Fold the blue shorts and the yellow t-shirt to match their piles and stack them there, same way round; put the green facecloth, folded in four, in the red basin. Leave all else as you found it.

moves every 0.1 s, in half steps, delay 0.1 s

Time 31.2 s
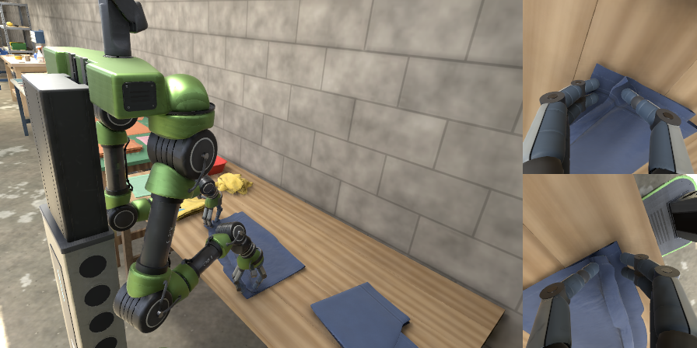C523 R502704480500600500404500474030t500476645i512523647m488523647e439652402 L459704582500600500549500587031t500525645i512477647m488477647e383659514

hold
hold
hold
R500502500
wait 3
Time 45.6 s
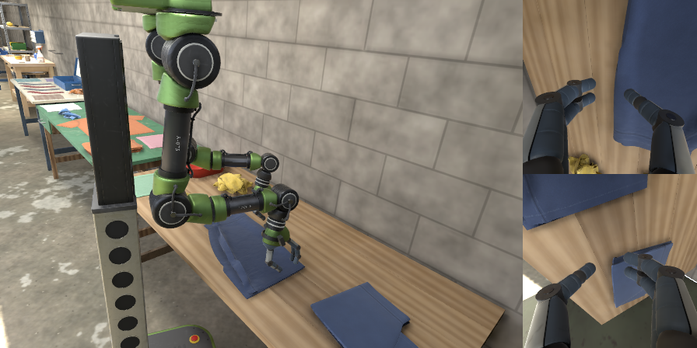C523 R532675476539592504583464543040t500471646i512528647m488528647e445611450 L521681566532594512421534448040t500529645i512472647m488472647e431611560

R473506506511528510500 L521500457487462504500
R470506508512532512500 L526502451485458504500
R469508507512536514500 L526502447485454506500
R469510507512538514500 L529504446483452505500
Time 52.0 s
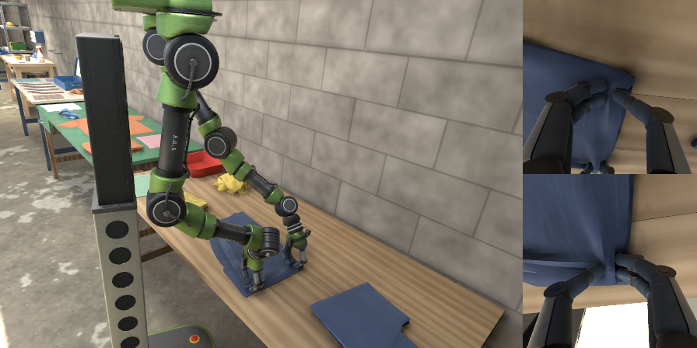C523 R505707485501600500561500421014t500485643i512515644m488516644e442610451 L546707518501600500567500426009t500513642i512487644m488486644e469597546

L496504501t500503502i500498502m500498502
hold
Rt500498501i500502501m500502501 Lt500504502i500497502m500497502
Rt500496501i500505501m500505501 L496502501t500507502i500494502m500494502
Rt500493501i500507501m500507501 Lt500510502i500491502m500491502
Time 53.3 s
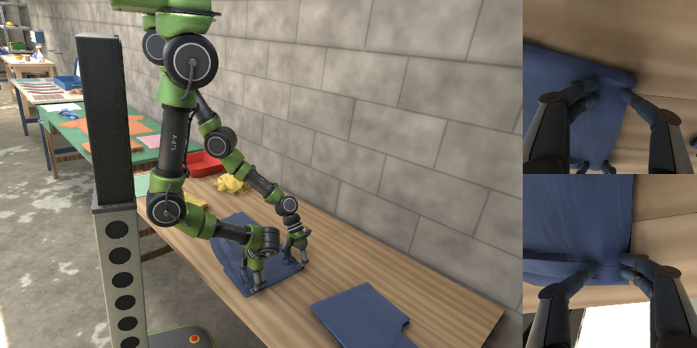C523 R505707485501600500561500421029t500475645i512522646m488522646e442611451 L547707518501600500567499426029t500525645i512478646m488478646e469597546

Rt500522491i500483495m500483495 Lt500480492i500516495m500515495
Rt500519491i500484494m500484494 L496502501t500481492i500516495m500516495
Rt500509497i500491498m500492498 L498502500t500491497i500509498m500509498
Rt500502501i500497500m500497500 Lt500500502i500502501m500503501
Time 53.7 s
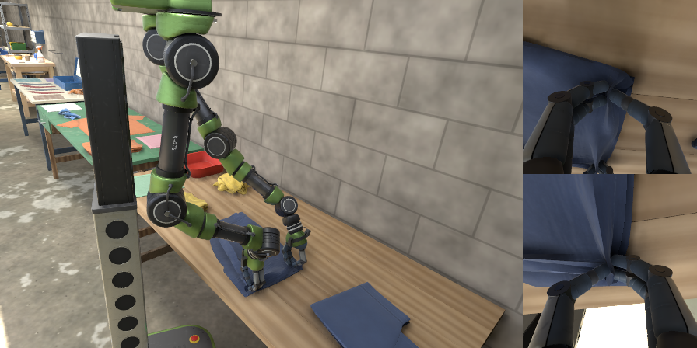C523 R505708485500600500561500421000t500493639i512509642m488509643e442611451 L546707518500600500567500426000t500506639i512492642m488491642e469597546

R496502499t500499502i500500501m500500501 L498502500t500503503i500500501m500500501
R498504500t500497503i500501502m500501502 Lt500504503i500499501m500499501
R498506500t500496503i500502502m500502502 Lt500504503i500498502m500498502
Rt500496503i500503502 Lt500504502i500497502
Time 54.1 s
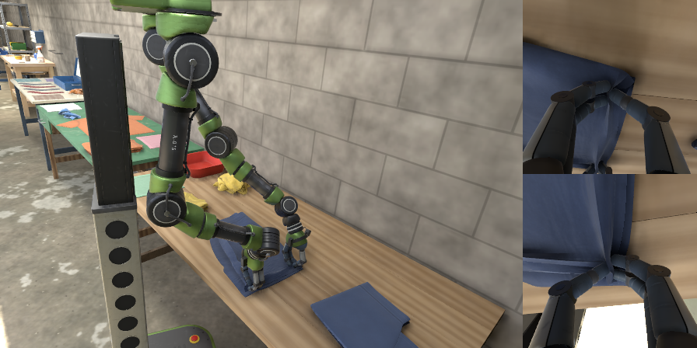C523 R505708485501600500561500421001t500491641i512510644m488510644e442610451 L546707518501600500567500426000t500508642i512492643m488491643e470596546

Rt500497502m500503502 Lt500504502i500496502m500497502
Rt500497502 L496504501t500504502
R498504500t500496502i500505502m500505502 Lt500506502i500494502m500495502
Rt500494502i500507502m500507502 L496504501t500508502i500492502m500493502
Rt500493502
Rt500493502i500507503m500508503 L496502501t500507502i500492502m500492502
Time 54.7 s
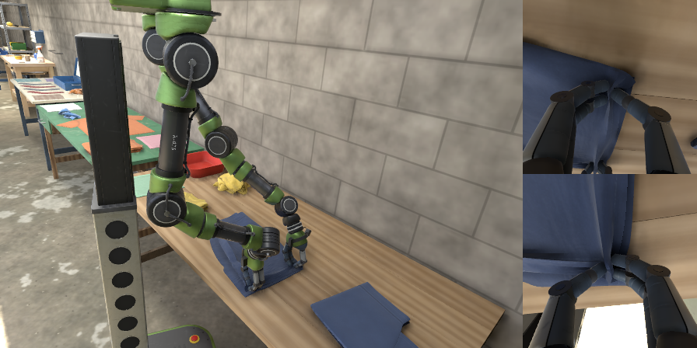C523 R505707485501600500561500421005t500488644i512511644m488510645e443611451 L546707518501600500567499426005t500512643i512490644m488490644e470596546

Rt500493502i500508503m500508503 Lt500507503i500491503m500492503
Rt500499501i500503502m500502502 Lt500501501i500497502m500497502
Rt500505499i500499500m500498500 Lt500494498i500504500m500503500
R498504500t500510496i500495498m500494498 Lt500488495i500509497m500509497
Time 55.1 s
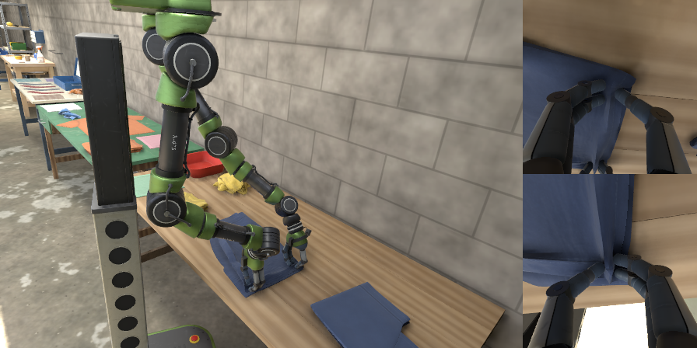C523 R505707485500600500561500421011t500485645i512513645m488513646e442611451 L547707518501600500567499426012t500516645i512486645m488486645e470596546

Rt500510496i500494498m500493498 Lt500487495i500510497m500510497
Rt500513494i500490497m500489496 Lt500484492i500513495m500513495
Rt500513494i500489497m500489496 Lt500488494
R496504499t500518490i500485494m500485493 L496502499t500483491i500515494m500515494
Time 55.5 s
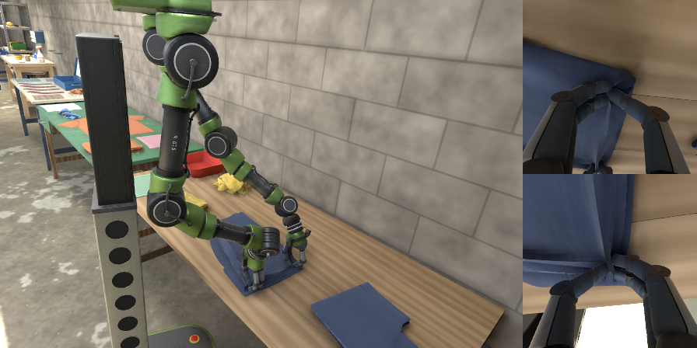C523 R505707485500600500561500421000t500492642i512509644m488509644e442611451 L546707518501600500567500426000t500506641i512493644m488493643e469596546

Rt500520489i500484493m500484493
Rt500519489
hold
Rt500519489i500484492m500483492 L498502500t500482490i500515493m500515493
hold
hold
R496506499 Li500516493m500516493
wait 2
R496504499 Lt500481489i500516492
L498500500
hold
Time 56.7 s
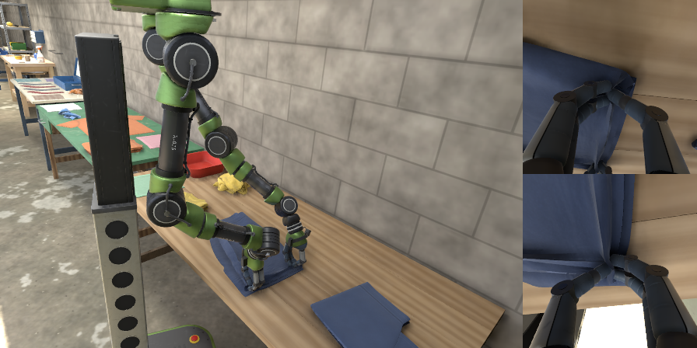C523 R505707485501600500561499421000t500494641i512508644m488509644e443611451 L546707518501600500567500426000t500506641i512494644m488494644e470596546

hold
hold
hold
R496496499 L498494502
R496488501 L495486503
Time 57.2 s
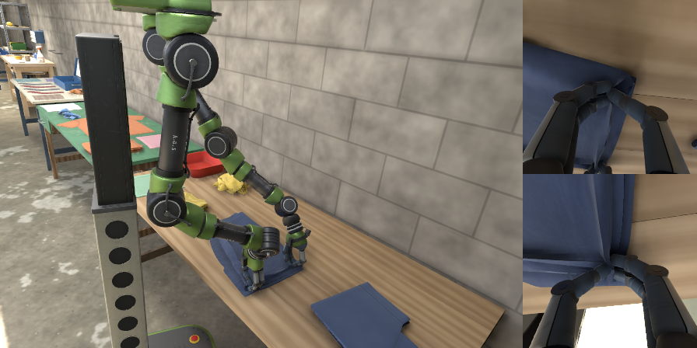C523 R505707485501600500561500421000t500494641i512508644m488509644e442611451 L546707518501600500567500425000t500506641i512494644m488494644e469596546

R493478503 L495474505
R493468505500500502500 L493466507
R491462505 L493460507500498500500
R491460505 L493458507i500516492
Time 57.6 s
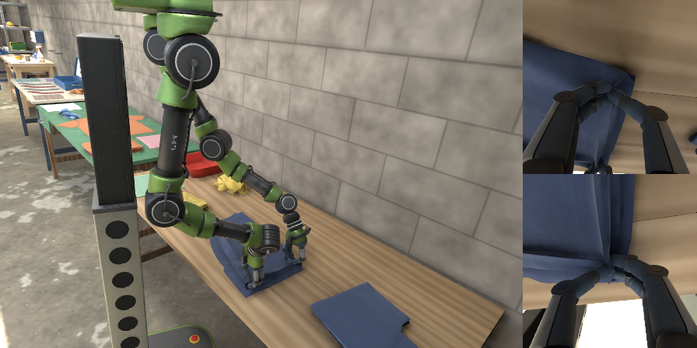C523 R505705486500600500561500421000t500494641i512508644m488509644e441610450 L546705518500600500567500425000t500505641i512494644m488495644e464600548

R493464505 L495462507
R493470505 L495468507
R495480503 L497478506
hold
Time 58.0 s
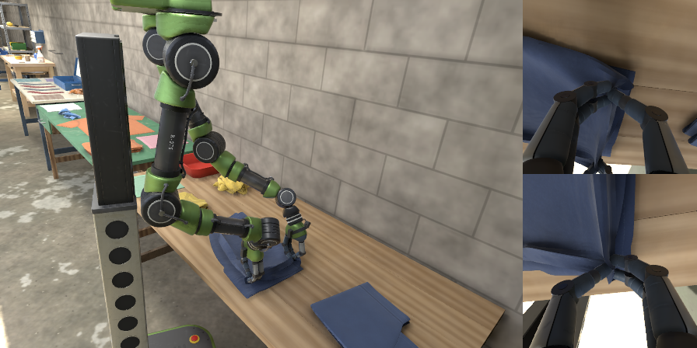C523 R504699487500600500561500421000t500494641i512508644m488509644e439610449 L545699519500600500567500426000t500505641i512494644m488495644e458603549

hold
hold
hold
R496494501502500500500 L498492502
R493488505 L495486505
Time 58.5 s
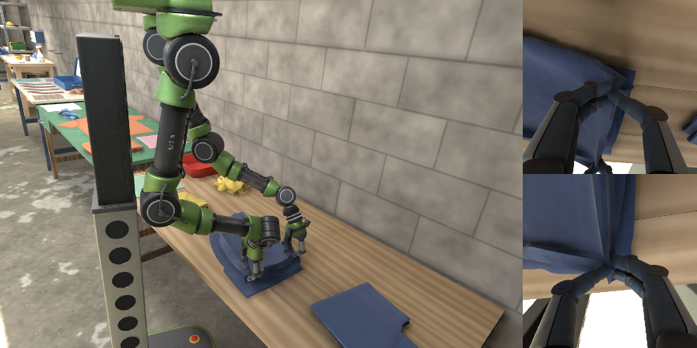C523 R504698487500600500561500421000t500494641i512508644m488509644e438610449 L545698520500600500567500426000t500505641i512494644m488495644e457604550

R488478510 L490478511
R485470516 L487470516
R481460521 L482462524500502502500
R476452527 L479454529
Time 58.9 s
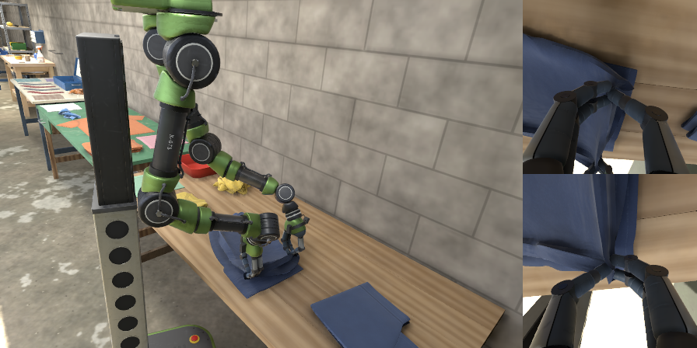C523 R502695488499600501561501421000t500494641i512508644m488509644e437609448 L543695521500600500567500426000t500505641i512494644m488495644e454605551

R471446532 L472446534
R468440539 L468440539500500500500
R461438544500500498500 L462438547
R454440551498500498500 L457440554498500498500
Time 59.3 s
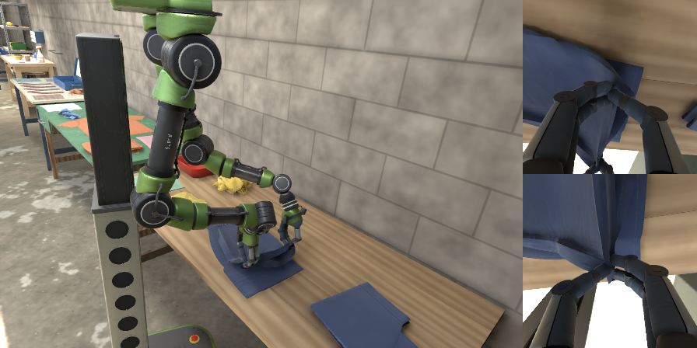C523 R499688493500600500561501421000t500494641i512508644m488509644e435608444 L540688525499600500567500425000t500505641i512494644m488495644e447608553

R448444559 L450446561
R443450564496500497500 L445452564496500497500
R441458568497500495500 L443458570495500495500
R438464571495500495500 L440464572495500495500
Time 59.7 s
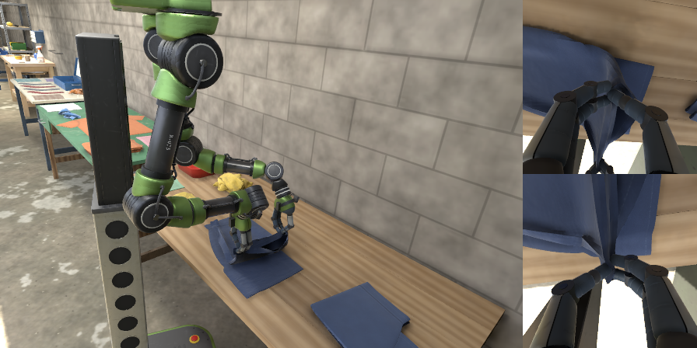C523 R491679502501600499561498421000t500495641i512508644m488508644e434607438 L532679535501600498567498426000t500505641i512494644m488495644e436610556

R434472573495500495500 L438472575495500495500
R431476576495500495500i500483492 L435478577495500495500
R429484578495500495500 L435486579493500495500
R429490580495500495500 L435492579493500495500
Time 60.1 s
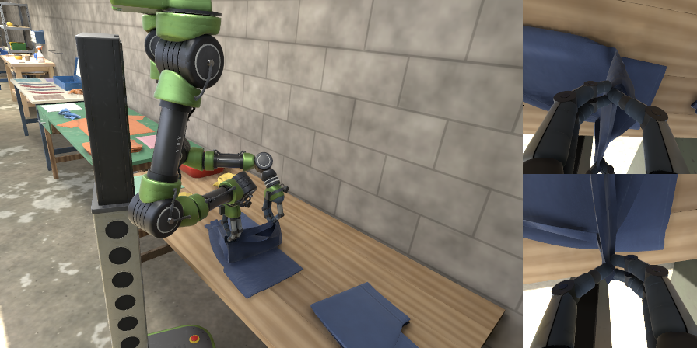C523 R482674513504600495561493421000t500495641i512508644m488508644e441607432 L523674546503600495567494426000t500505641i512494644m488495644e424612558

R429498580495500495500m500483492 L433500579493500495500
R429504580 L433504579495500495500
R429512578497500495500 L435512579495500495500
R431516578496500497500 L437518577495500495500
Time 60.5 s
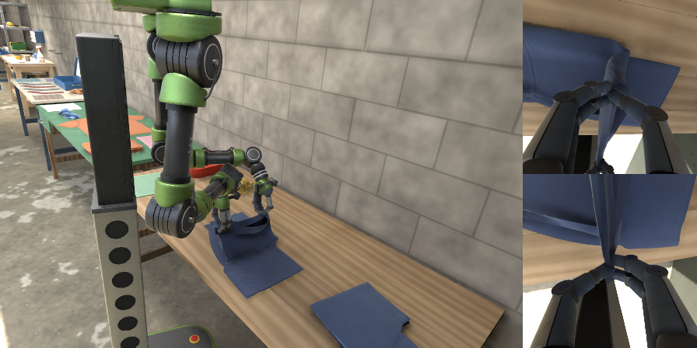C523 R474674523507599492561489422000t500495641i512508644m488508644e450609433 L514674557506599491567490426000t500505641i512494644m488495644e415612557

R434524575496500497500 L438526575495500495500
R436532571494500497500 L440532572495500495500
R439540567495500495500 L443540568495500495500
R442546564495500495500 L448546563495500493500
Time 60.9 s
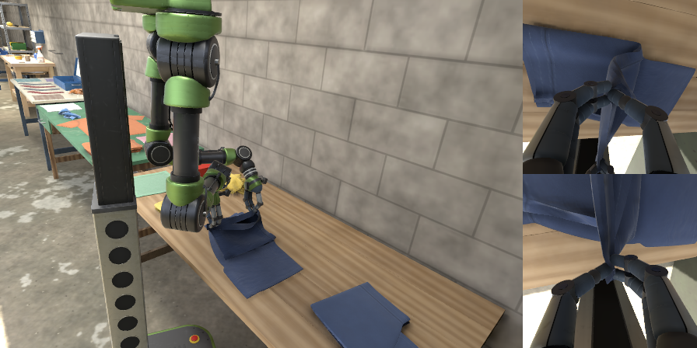C523 R463678536509599489561485422000t500495641i512508644m488508645e456611442 L503678569509599488566485426000t500505641i512494644m488495644e410611554

R446554558495500495500 L453556557495500493500
R451562553495500495500 L456562552495500493500
R456568546495500495500 L460568546495500495500
R461570541495500495500 L465570541495500495500
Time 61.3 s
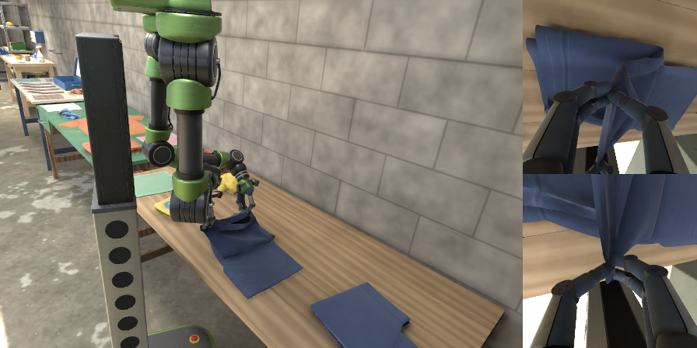C523 R456686545512598485560481423000t500495641i512508644m488508645e458612453 L496686578512598485566481427000t500505641i512494644m488495644e409611552

R466568535495500495500 L472568536495500495500
R471562530 L477564531495500493500
R476556525497500495500 L480556525495500495500
R481548519 L483548520497500495500
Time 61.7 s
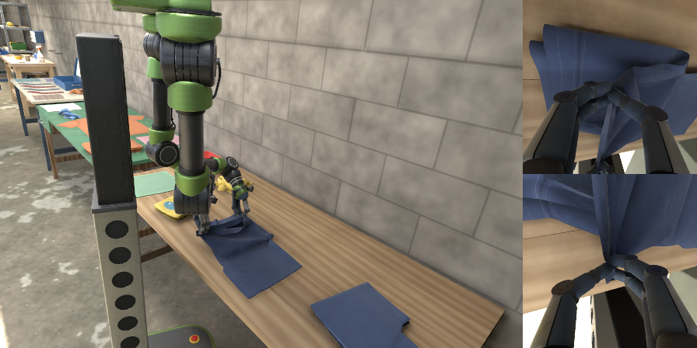C523 R451697550515597482560477423000t500495641i512508644m488508645e458612464 L492697584514597482565477428000t500505641i512494644m488495644e413612553

R486538514498500498500 L488538514
R488528510498500498500 L492528511498500498500
R491518505 L495518505
hold
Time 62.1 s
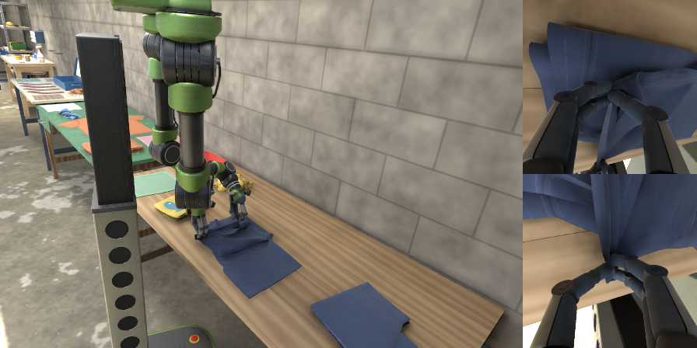C523 R449703553517597481559475424000t500495641i512508644m488508645e457611470 L490703586516597480565475428000t500505641i512494644m488495644e416612555

hold
hold
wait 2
R498500500502500502500 L495498507504498501500
R498502498505500505500 L490500513506498503500
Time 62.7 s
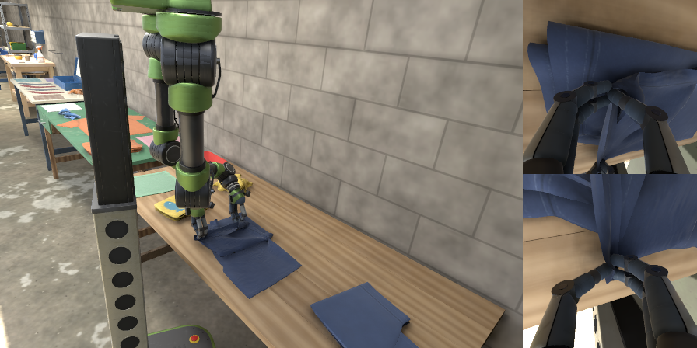C523 R449703553517597481559474424000t500495641i512508644m488508645e457611471 L489704586516597480564474428000t500505641i512494644m488495644e417612556

R500504498507500507500 L487500520508498503500
R501504496507500507500 L485500520508500503500
L490500515506500503500
hold
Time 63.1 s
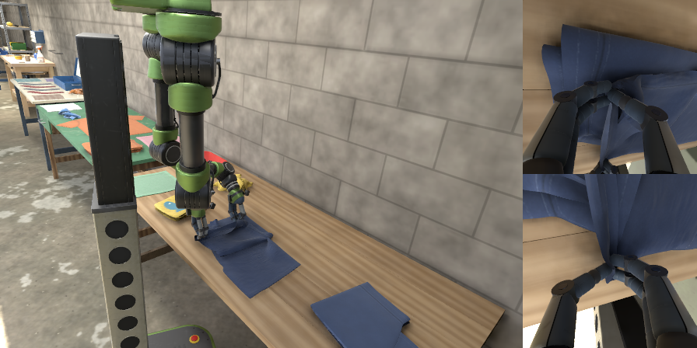C523 R449704553514597483560478423000t500495641i512508644m488508645e457611470 L488704589515597483565477428000t500505641i512494644m488495644e416612556

hold
hold
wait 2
R498498498502500502500t500515492i500487493m500486493 L500496502502500500500t500485492i500513494m500512494
Rt500500499i500500498m500500498 Lt500500499i500498499m500498499
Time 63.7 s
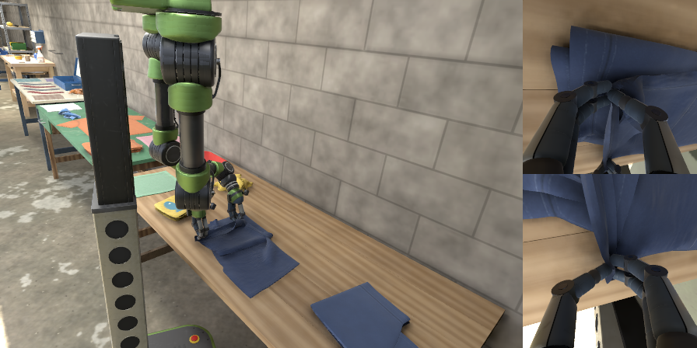C523 R449704553513598484560479423000t500495641i512508644m488508645e458611469 L487704590513598484565479427000t500505641i512494644m488495644e416612555

R498496500504500503500t500481504i500516502m500516502 L500494502504500501500t500519503i500482502m500481502
R498494500506500503500t500474504i500521502m500521502 L500492502506498503500t500525504i500476503m500476503
R498492502506500503500t500474504i500521502m500521502 Lt500525504i500477503m500477503
R498492500506500503500t500487502i500512501m500511501 L498492500505500505500t500513502i500488501m500488501
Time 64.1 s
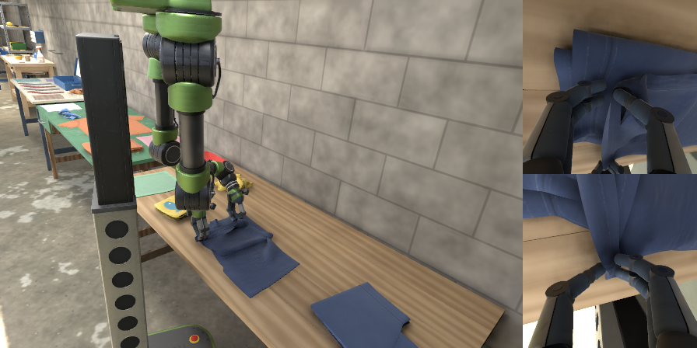C523 R449704553512598485560481423021t500481644i512519646m488519646e458611468 L487704590513598485566480427020t500519644i512482646m488482646e416612555

R498494500505500505500t500496500i500504500 L496492499505500505500t500504500
R498494498505500505500 L498492500505500505500
R498494500t500501500 L498492500506500503500
R498494500504500503500 L498494500504500503500
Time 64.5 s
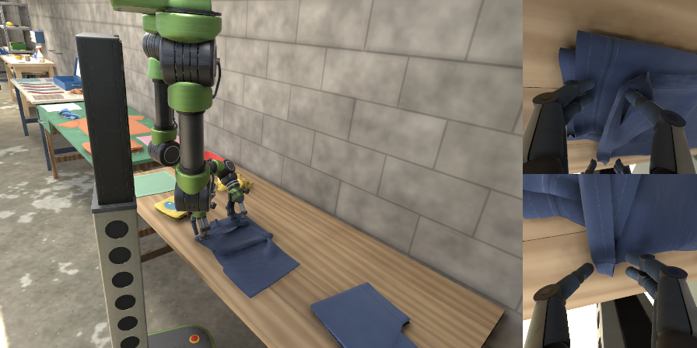C523 R449703553510599488561484422044t500468645i512530646m488530647e458611467 L487703591511599488566484427044t500531645i512470647m488470647e415612554

hold
hold
hold
hold
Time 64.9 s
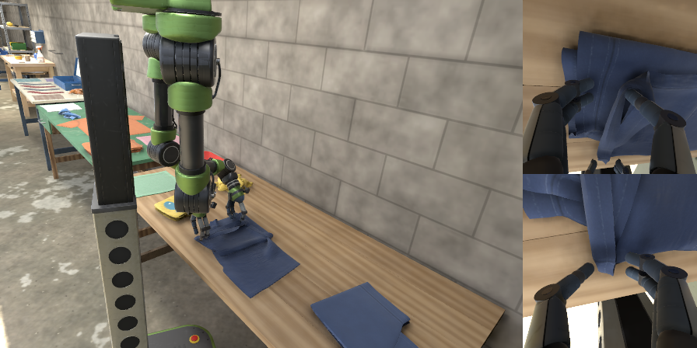C523 R449702553508599489561486422044t500469646i512530646m488530647e458611466 L486702591509599490567486427044t500531645i512470647m488470647e415612554

hold
hold
R501500496 L499498496
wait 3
R501490496502500500500 L501490496502500500500
R501478494504500503500 L503480492504500503500
R504462490506500503500 L506464489505500505500
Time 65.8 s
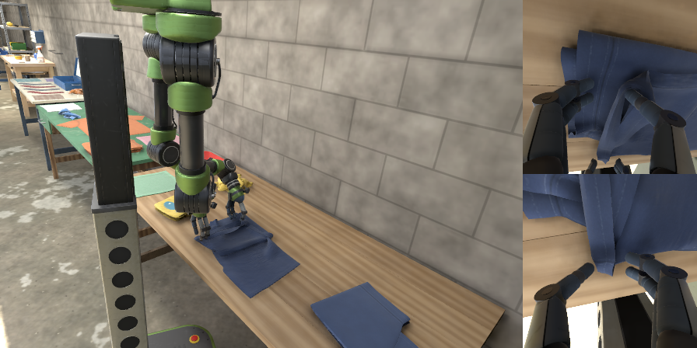C523 R449702553508599489561487422044t500469646i512530646m488530647e458611465 L486702591509599490567486427044t500531645i512470647m488470647e414612554

R508450487507500505500 L511452483507500507500
R513446482507500505500 L514446478507500507500
R516448476507500505500 L521448471507502507500
R521462467505498505500 L528462464507502505500
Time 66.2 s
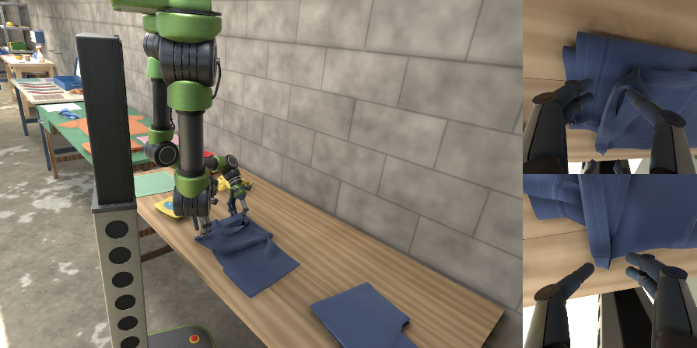C523 R450696552506600493561490421044t500469646i512530646m488530647e458612460 L488696589506600493567490426044t500531645i512470647m488470647e412612552

R531478456505498505500 L537478455505500505500
R541490448 L545490444506500503500
R546496436504500503500 L553496435504500503500
R552500427504500503500 L560498426504500503500
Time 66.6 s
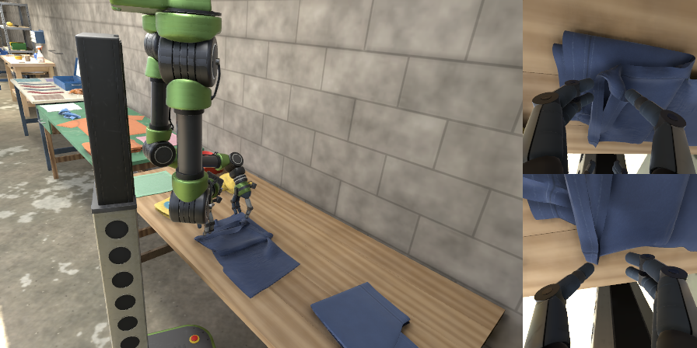C523 R454691546503600496562495422044t500469646i512530646m488530647e458612452 L493691583503600496567495426044t500531645i512470647m488470647e410611553

R559500420 L565500419
R564500413504500503500 L570500414502500502500
R567500407 L573498410502500500500
R570500404 L575498406502500500500
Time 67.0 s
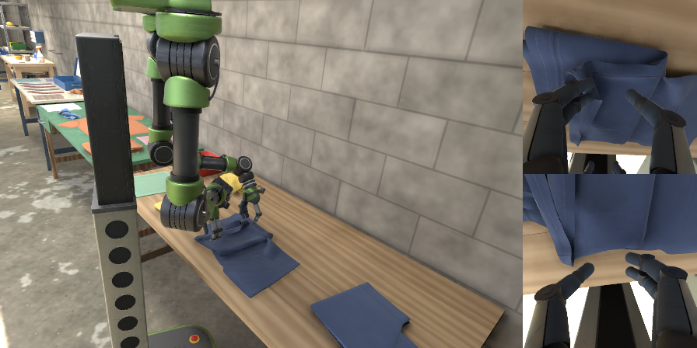C523 R463691535502600498562497422044t500469646i512530646m488530647e456611441 L503691572501600498567498426044t500531645i512470647m488470647e413612556

R572500402502500500500 L578498405502500500500
R574500400502500500500 L580498403
R575500398 L580500405502500500500
R573500398502500500500 L580500405
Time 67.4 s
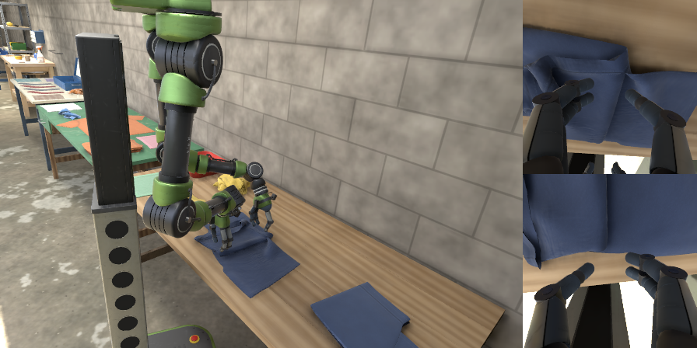C523 R473691522501600499562499422044t500469646i512530646m488530647e448609434 L513691559500600500567499426044t500531645i512470647m488470647e421612559

R570500400 L577498407
R570500404 L575498408500500500500
R567498407 L572498412
R562498413 L569498418
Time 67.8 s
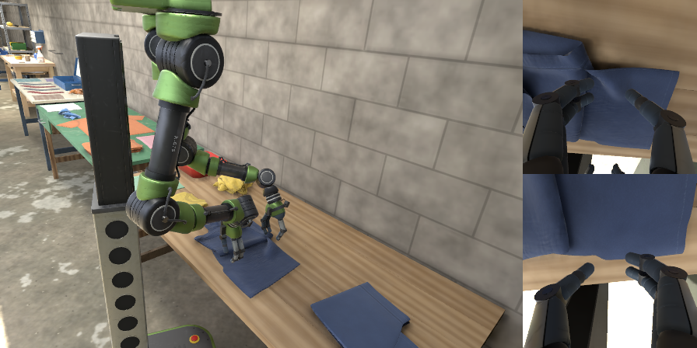C523 R486691505500600501562500422044t500469646i512530646m488530647e437607435 L527692543500600501567501426044t500531645i512470647m488470647e433611558

R559502418 L565500423
R554514423498500500500 L559510430
R549528431 L555524436
R542544438 L547540445
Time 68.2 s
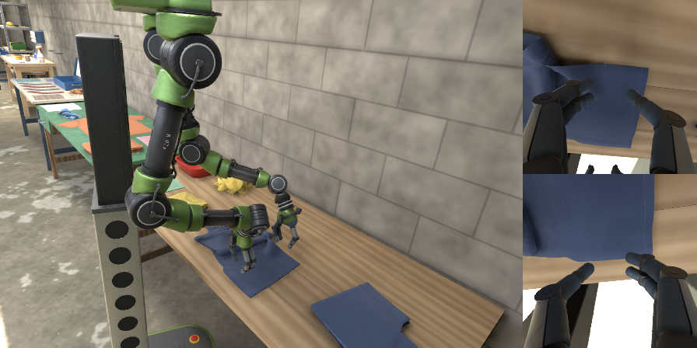C523 R494691494500600501562501422044t500469646i512530646m488530647e433608443 L537692533500600501567501426044t500531645i512470647m488470647e445608555

R537554447 L542554454
R529558456 L532558462
R522554465 L527554470
R516544474 L518544476
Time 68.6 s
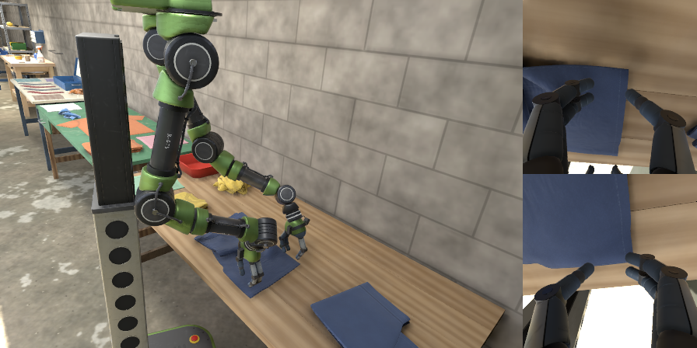C523 R502699483500600501562501421044t500469646i512530646m488530647e436609449 L545699523500600501567501426044t500531645i512470647m488470647e458603551

R511532481 L513532484
R508520489 L505520493
hold
hold
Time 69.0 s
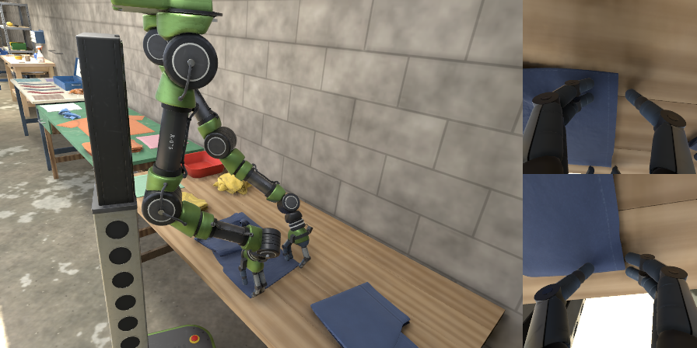C523 R504705480500600500562500422044t500469646i512530646m488530647e440610452 L548706520500600500567501426044t500531645i512470647m488470647e469597547

R498500500
hold
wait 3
R498498502
L496498501
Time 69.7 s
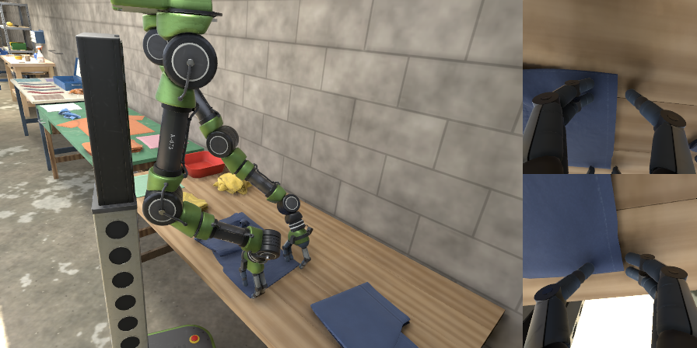C523 R505706480500600500562500422044t500469646i512530646m488530647e440610452 L548706520500600500567500426044t500531645i512470647m488470647e470596547

R497498504
hold
hold
L498498502
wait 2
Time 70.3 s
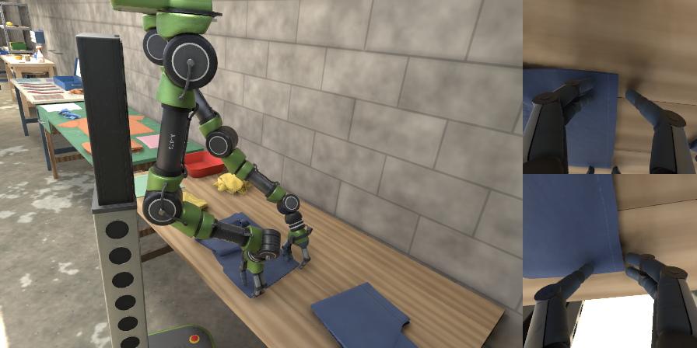C523 R504706480500600500562500421044t500469646i512530646m488530647e440610452 L548706520500600500567500426044t500531645i512470647m488470647e470596547

R498500500
R498502500 L498500502
R498504500 L498502500
R498506500 L498504500
R498506500 L498504500
R498506500 L498506502
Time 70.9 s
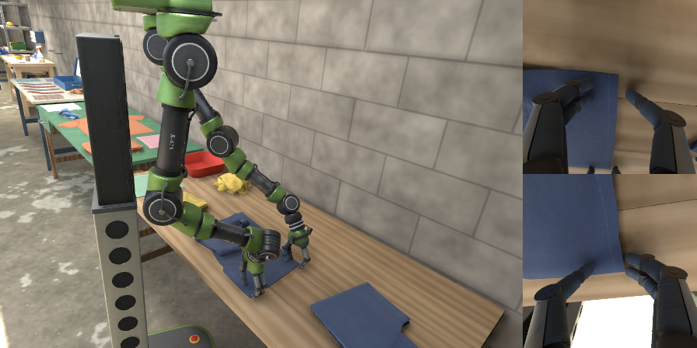C523 R505706480500600500562500422044t500469646i512530646m488530647e440610452 L548707520500600500567500426044t500531645i512470647m488470647e471595547

R498506502t500502499i500499500m500498499 L498506502t500498500i500502500m500502500
R498506502t500509498i500494499m500493499 L498508502t500491498i500508499m500508499
R498508502t500503500i500498500m500498500 L496506501t500497500i500503500m500503500
R500508500t500509498i500493499m500493499 L496504501t500489497i500509498m500509498
